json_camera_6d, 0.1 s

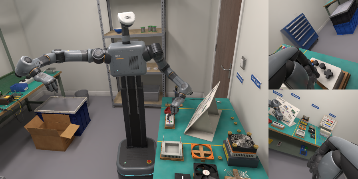R -474 10 1158, 23 82 53, 88 6 -47, 0, tips 24 44 80, 24 48 124, 6 44 75, -13 40 67. L 303 187 1489, -5 93 37, 65 -25 72, 0, tips 24 -44 80, 23 -47 124, 6 -44 75, -13 -40 67. Base. Camera 910, -8 -90 -44
{"right": {"position": [-0.474, 0.010, 1.158], "rotation": [0.414, -0.574, 0.707, 0.881, 0.058, -0.469], "gripper": 0.000, "thumb": [0.024, 0.044, 0.080], "index": [0.024, 0.048, 0.124], "middle": [0.006, 0.044, 0.075], "ring": [-0.013, 0.040, 0.067]}, "left": {"position": [0.303, 0.187, 1.489], "rotation": [-0.756, -0.277, 0.592, 0.652, -0.249, 0.716], "gripper": 0.000, "thumb": [0.024, -0.044, 0.080], "index": [0.023, -0.047, 0.124], "middle": [0.006, -0.044, 0.075], "ring": [-0.013, -0.040, 0.067]}, "base": [0.000, 0.000, 0.000]}

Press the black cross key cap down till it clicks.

{"right": {"position": [-0.474, 0.009, 1.159], "rotation": [0.414, -0.574, 0.707, 0.881, 0.058, -0.469], "gripper": 0.000, "thumb": [0.023, 0.044, 0.080], "index": [0.024, 0.047, 0.124], "middle": [0.006, 0.044, 0.076], "ring": [-0.013, 0.040, 0.067]}, "left": {"position": [0.302, 0.195, 1.494], "rotation": [-0.756, -0.278, 0.593, 0.653, -0.249, 0.715], "gripper": 0.000, "thumb": [0.024, -0.045, 0.081], "index": [0.023, -0.047, 0.124], "middle": [0.006, -0.044, 0.075], "ring": [-0.013, -0.041, 0.067]}, "base": [0.000, 0.000, 0.000]}
